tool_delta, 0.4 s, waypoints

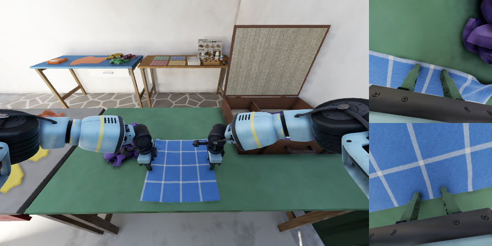R 131 566 334, -1 100 0, -1 0 100, 44. L -171 566 332, 0 100 0, -2 0 100, 45. Base. Head 0 41. Camera 1379, 0 66 75, 100 0 0

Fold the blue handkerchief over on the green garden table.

R499500505501500500501 L500500505501500500488 B500500500 E500500
